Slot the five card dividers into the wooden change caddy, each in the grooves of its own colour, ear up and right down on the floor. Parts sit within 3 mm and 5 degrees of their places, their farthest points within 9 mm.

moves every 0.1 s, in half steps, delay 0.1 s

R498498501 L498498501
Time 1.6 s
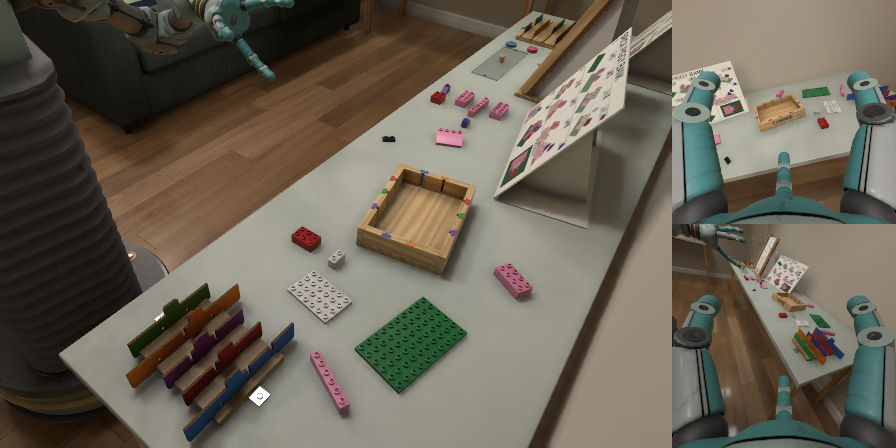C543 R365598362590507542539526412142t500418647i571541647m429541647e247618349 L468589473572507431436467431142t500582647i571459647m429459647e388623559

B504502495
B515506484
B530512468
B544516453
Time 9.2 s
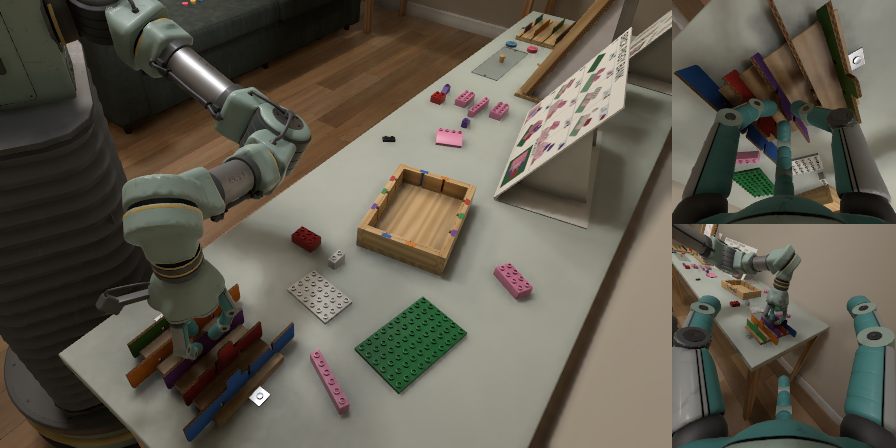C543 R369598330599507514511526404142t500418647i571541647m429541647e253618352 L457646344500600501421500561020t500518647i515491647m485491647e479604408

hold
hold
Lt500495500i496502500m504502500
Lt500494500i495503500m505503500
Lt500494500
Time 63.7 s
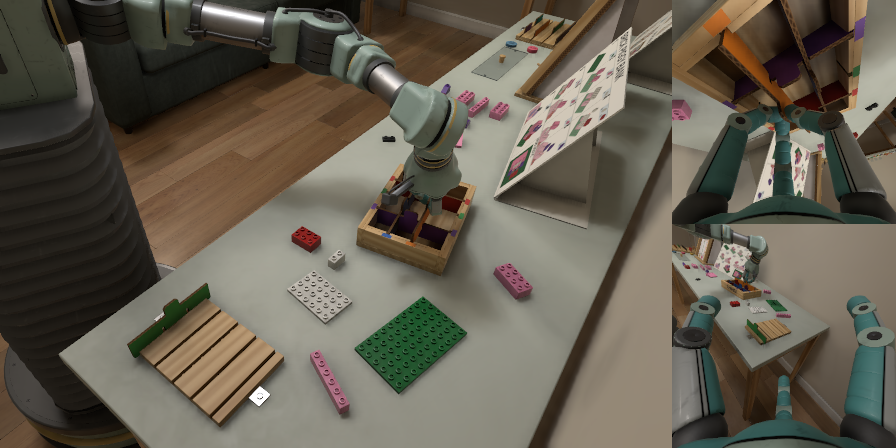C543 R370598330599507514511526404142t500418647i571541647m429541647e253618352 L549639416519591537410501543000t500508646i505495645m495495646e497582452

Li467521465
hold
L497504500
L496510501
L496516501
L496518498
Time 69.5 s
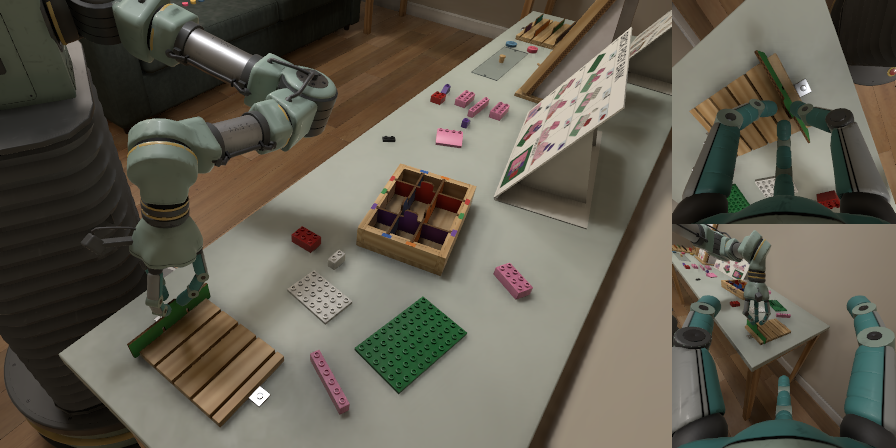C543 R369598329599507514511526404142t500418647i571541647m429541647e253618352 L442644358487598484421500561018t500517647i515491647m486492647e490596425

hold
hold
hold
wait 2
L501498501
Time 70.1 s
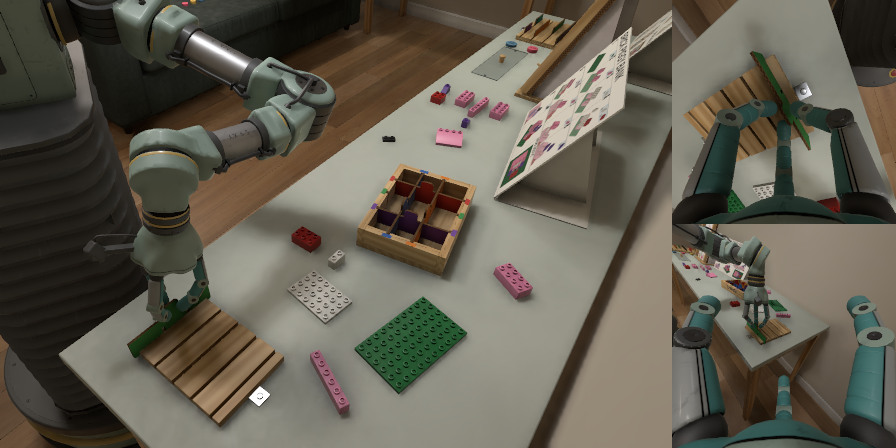C543 R369598330599507514511526404142t500418647i571541647m429541647e253618352 L442646358487598484421500561018t500517647i515491647m486492647e489598425

L503498503
hold
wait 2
Lt500495500i496503500m504502500
Lt500494500m505503500
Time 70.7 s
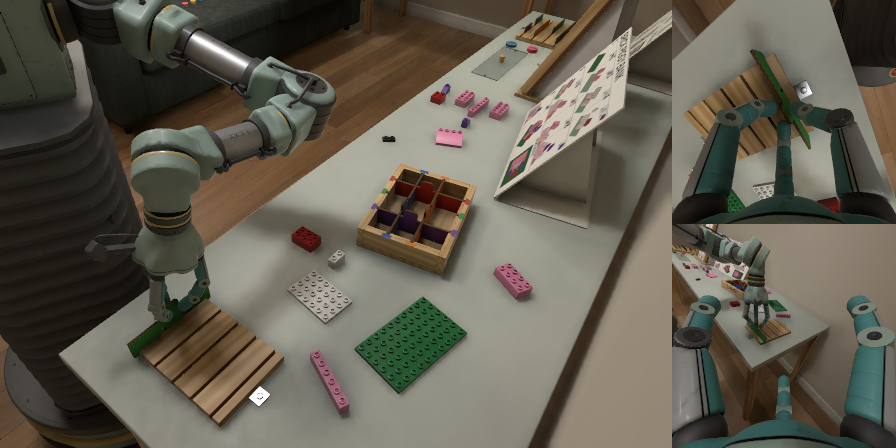C543 R369598330599507514511526404142t500418647i571541647m429541647e253618352 L443646358487598484421500561016t500516647i514491647m486492647e489598426

Lt500494500i495503500
Lt500494500i495503500m505503500
Lt500499499i495503499m501501499
Lt500500499i494504499
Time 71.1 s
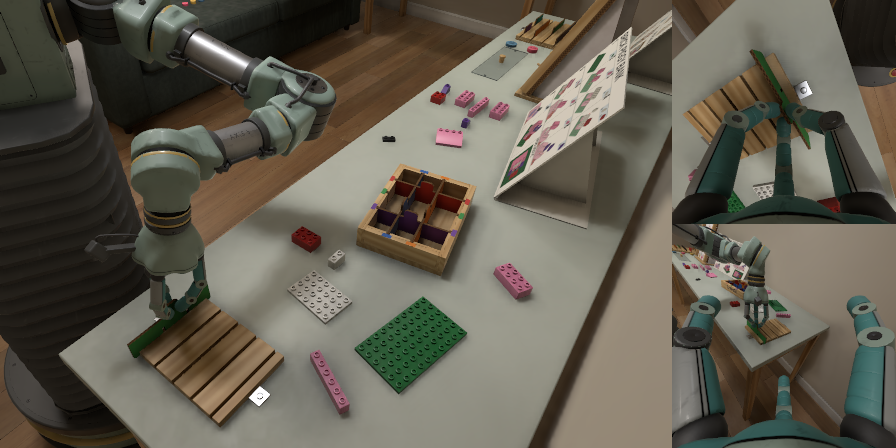C543 R369598330599507514511526404142t500418647i571541647m429541647e253618352 L443646358487598484421500561007t500511648i510494648m490494648e489598426

Li494504499
Lt500492497i493505496m507505496
Lt500479488i479513483m523513484
Lt500469479i468520468m533520470
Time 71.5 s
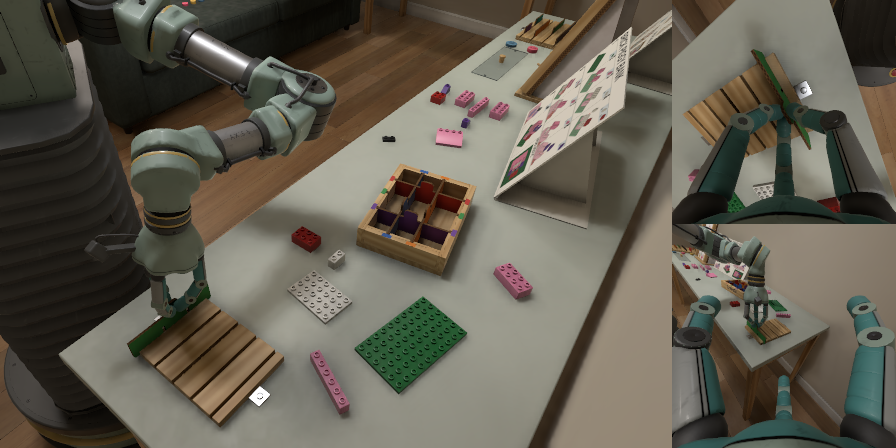C543 R369598330599507514511526404142t500418647i571541647m429541647e253618352 L443646358487598484421500561001t500510647i505495646m493495645e489598426

Lt500467475i465522461m534521465
L500494500i466522463m534521465
L500486500
L500472503
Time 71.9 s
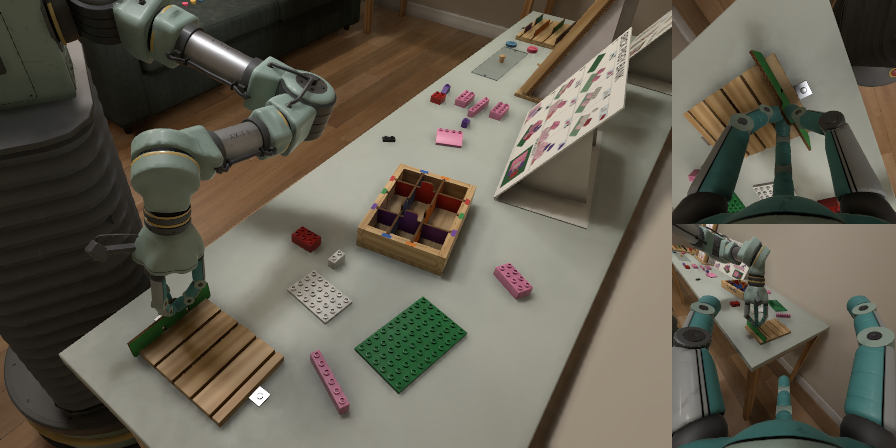C543 R369598330599507514511526404142t500418647i571541647m429541647e253618352 L443646358487598484421500561000t500509646i505495646m495495644e489597426

L500458503
L500444503
L499434501
L499436501
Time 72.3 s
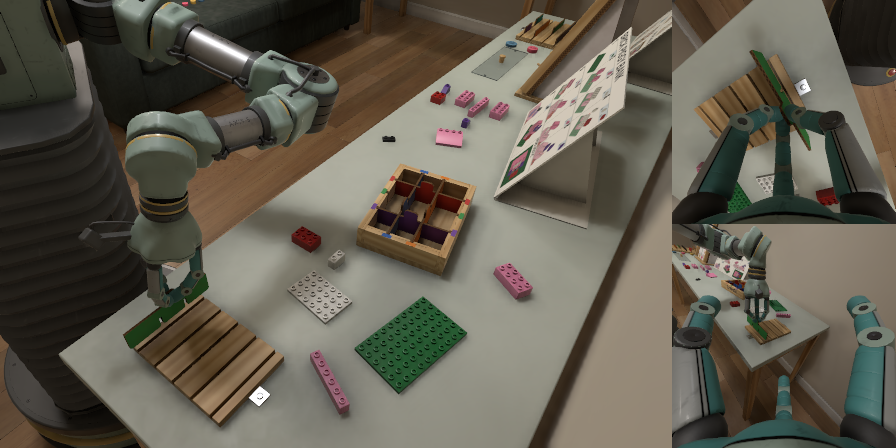C543 R369598330599507514511526404142t500418647i571541647m429541647e253618352 L443638358487598483421500561000t500509646i505495646m495495644e491592424

L500446503
L501466501
hold
hold
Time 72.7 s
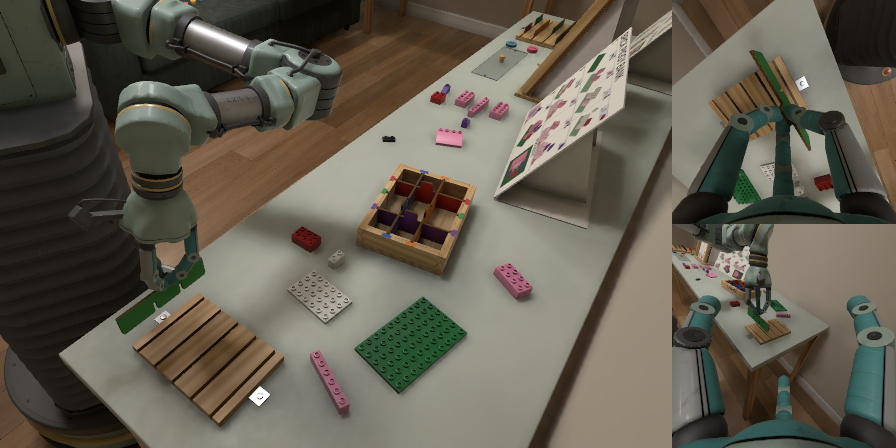C543 R369598330599507514511526404142t500418647i571541647m429541647e253618352 L443631358487598483421500561000t500509646i505495646m495495644e492587423

hold
L506490506
L514482512500498500500
L535478525501492499500
L556480538503482497500
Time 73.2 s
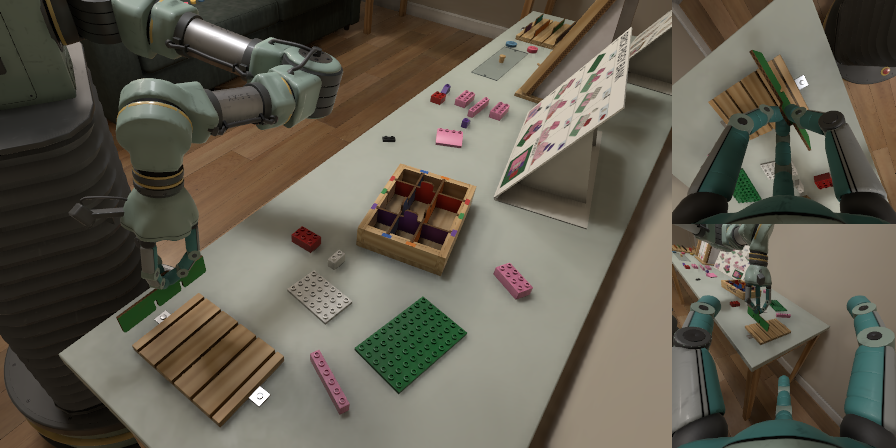C543 R369598329599507514511526404142t500418647i571541647m429541647e253618352 L444629359487598484421500561000t500509646i505495646m495495644e493585425

L571486551503472494500e520482567
L578492556504462490500e518482568
L578496556503458486500e514482564
L578498553503456483500e513480563
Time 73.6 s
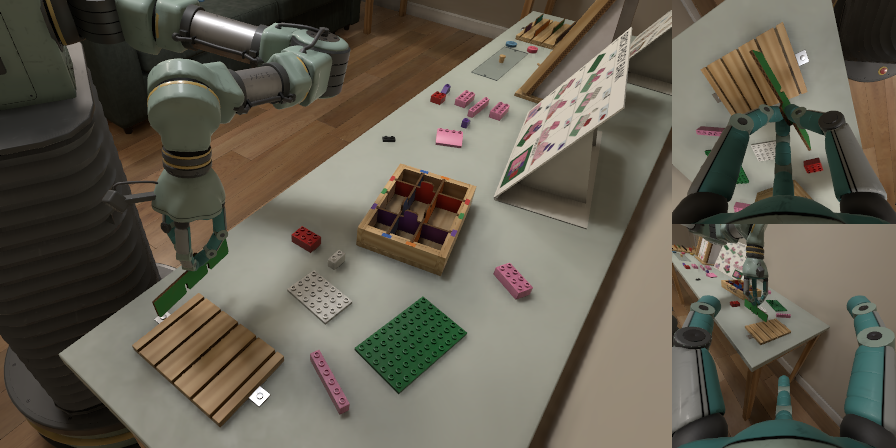C543 R369598330599507514512526404142t500418647i571541647m429541647e253618352 L456627367494598484411502546000t500509646i505495646m495495644e496581437

L578498553502456482500
L578498553502454482500
L579498554499454484500
L581500556496454487500
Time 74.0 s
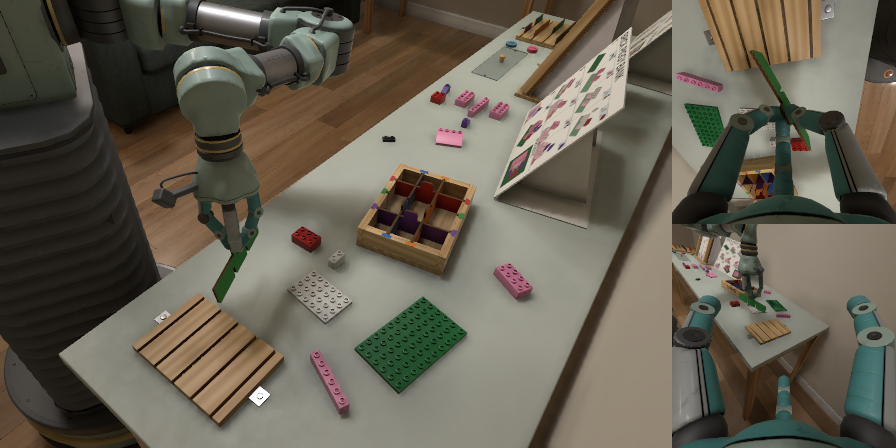C543 R369598330599507514511526404142t500418647i571541647m429541647e253618352 L470627376508599485403511521000t500509646i505495646m495495644e497578448

L582500557493454490500
L583498559492454491500
L583496559489454491500
L583496559489456491500
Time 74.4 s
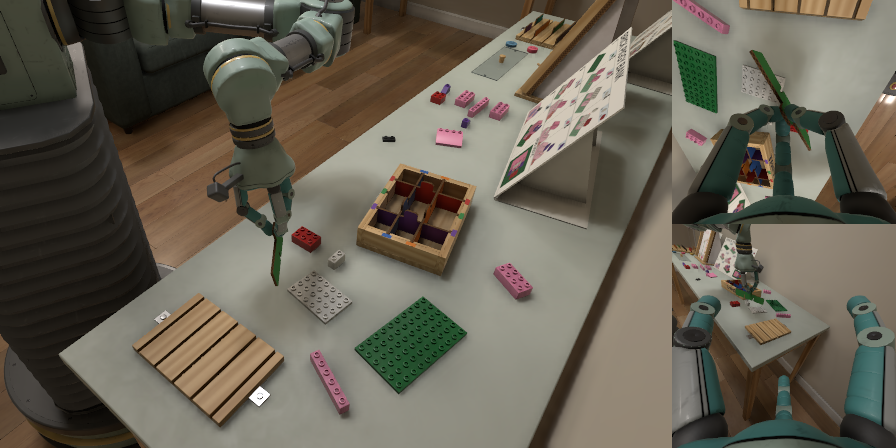C543 R369598330599507514511526404142t500418647i571541647m429541647e253618352 L485628386518597485402517494000t500509646i505495646m495495644e497575462

L582498557488456490500
L581496556488456490500
L582496557486454491500
L585494557487454495500
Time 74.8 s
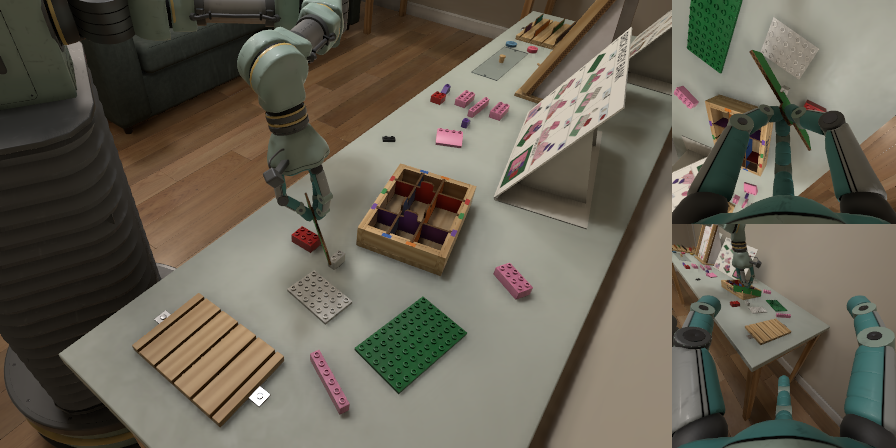C543 R369598330599507514511526404142t500418647i571541647m429541647e253618352 L499628395527595484408521467000t500509646i505495646m495495644e495572475

L586494559489454500500
L588494557491456505500
L586494556491456511500
L583492556493456515500
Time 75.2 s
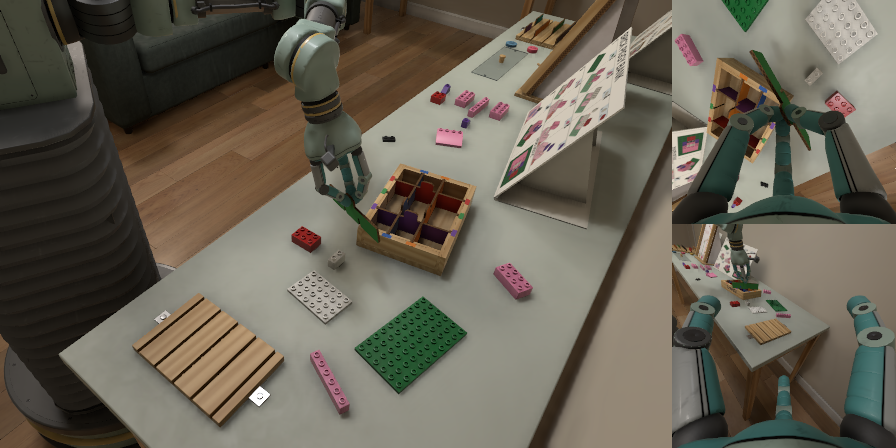C543 R369598330599507514511526404142t500418647i571541647m429541647e253618352 L514627405531594486420517442000t500509646i505495646m495495644e492568484

L583492556491456517500
L583492556491456517500
L585494557490456515500
L583496556490458512500
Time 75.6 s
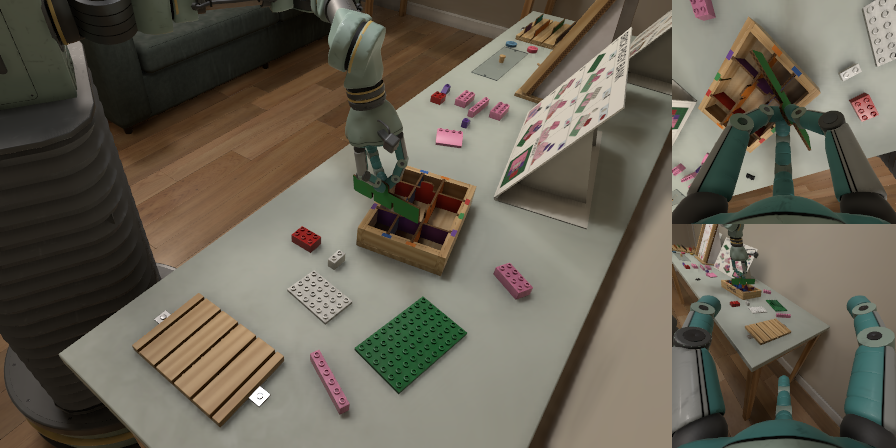C543 R369598330599507514511526404142t500418647i571541647m429541647e253618352 L529626414524596488437507423000t500509646i505495646m495495644e490567488

L581500556493464507500
L572504550494472503500
L554510537497482500500
L533514523
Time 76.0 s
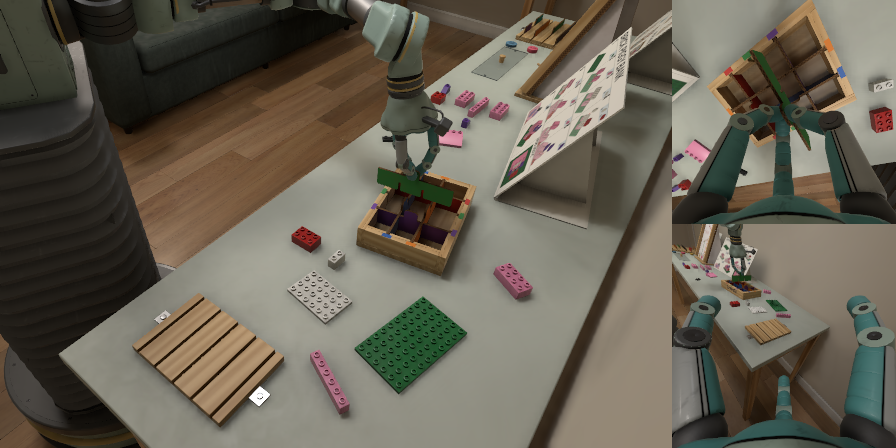C543 R370598330599507514511526404142t500418647i571541647m429541647e253618352 L543627423522597489454500411000t500509646i505495646m495495644e490566488

L514510512
L503504506
hold
hold
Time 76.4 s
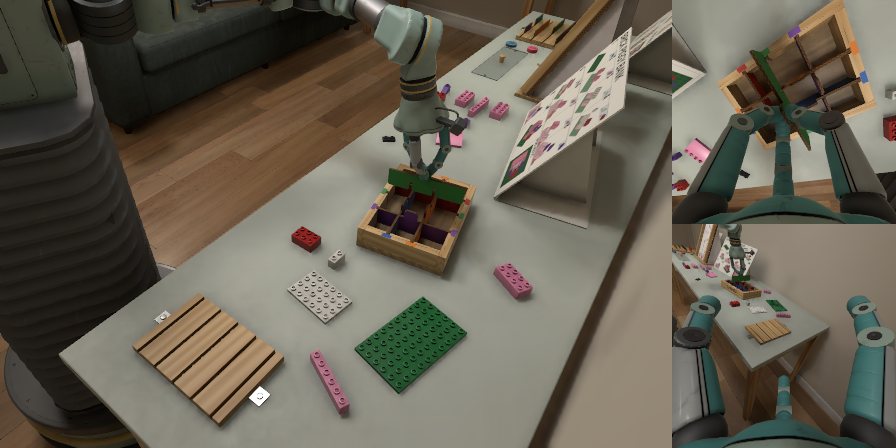C543 R370598330599507514511526404142t500418647i571541647m429541647e253618352 L546629426522597489456500410000t500509646i505495646m495495644e490567488

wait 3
L497496500
L496496498
hold
hold
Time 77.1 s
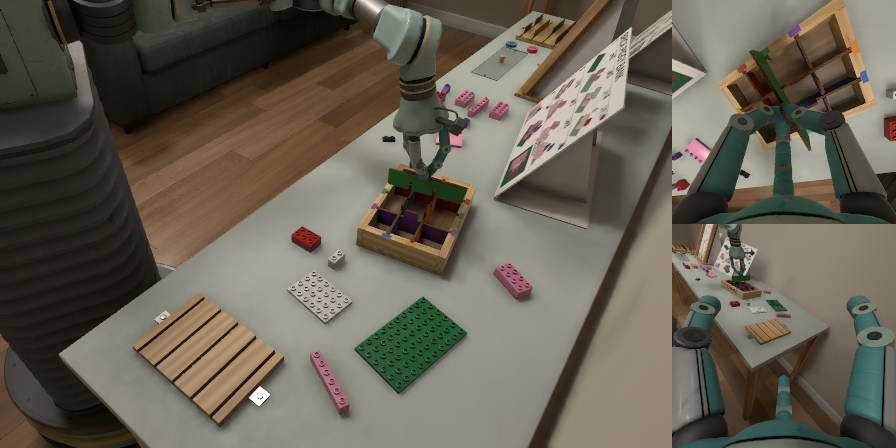C543 R370598330599507514511526404142t500418647i571541647m429541647e253618352 L546629425522597489456500410000t500509646i505495646m495495644e490567488

hold
L499506501
L500516503
L500522503
L499520501
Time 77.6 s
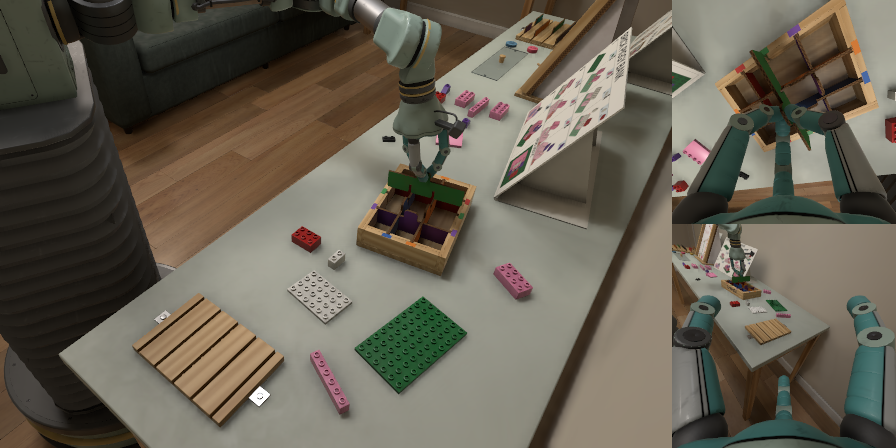C543 R370598330599507514511526404142t500418647i571541647m429541647e253618352 L546632425522597489456500410000t500509646i505495646m495495644e490567488

L497516500
L496514501
L496514501
L497512503
